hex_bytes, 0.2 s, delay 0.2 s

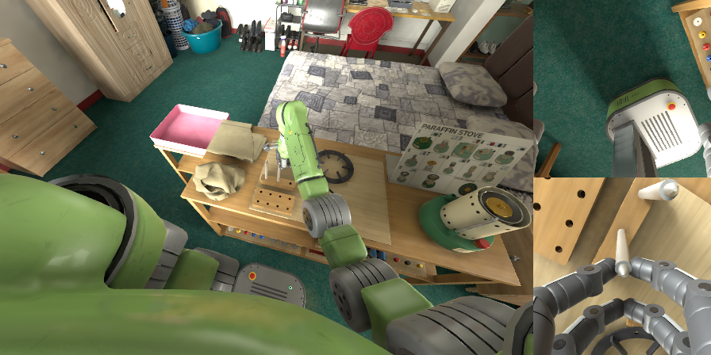R 76 608 449, 0 100 0, -25 0 97, 5, tips 19 -9 146, 18 12 147, -18 6 145, -18 -4 145. L -495 733 116, 0 100 0, 70 0 71, 126, tips 18 74 147, 18 -74 147, -18 -74 147, -18 74 147. Base. Camera 782, 0 85 53, 100 0 0

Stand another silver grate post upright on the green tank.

7FC7FE6CB800800800FFF80080E7FD8007EF7FB8007EC7FB800800800800800800800800800000800800800800800800800800800800800800800800800
